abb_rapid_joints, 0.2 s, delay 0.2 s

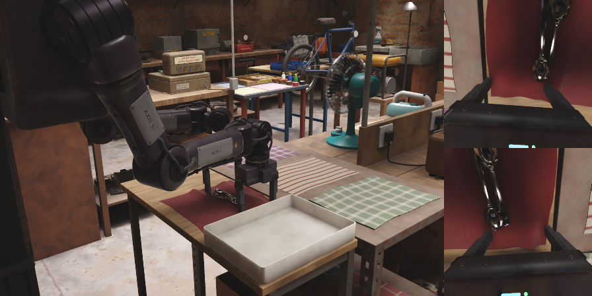R joints 19 -6 -17 70 6 -90 -78, 534 -82 13, 0 0 -100, 100 -1 0, 108. L joints 23 -4 -11 66 -35 -89 -44, 542 89 16, 1 -1 -100, -100 1 -1, 108. Torso joints 867. Base. Camera -176 -902 526, 56 77 -30, 80 -59 -3
T_ROB_R: MoveAbsJ [19.3,-6.2,-17.1,70.0,6.2,-89.9,-77.6], vmax, fine, tool0;
T_ROB_R: g_MoveTo 107.6;
T_ROB_L: MoveAbsJ [23.0,-3.9,-10.8,66.3,-35.3,-88.5,-43.7], vmax, fine, tool0;
T_ROB_L: g_MoveTo 107.6;
Set_torso [866.6];
Set_base [0.0,0.0,0.0];

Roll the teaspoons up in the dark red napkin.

T_ROB_R: MoveAbsJ [19.3,-6.2,-17.1,69.7,6.2,-89.7,-77.6], vmax, fine, tool0;
T_ROB_L: MoveAbsJ [22.0,-4.4,-9.9,70.2,-36.2,-90.7,-43.4], vmax, fine, tool0;
Set_base [0.0,0.2,0.0];
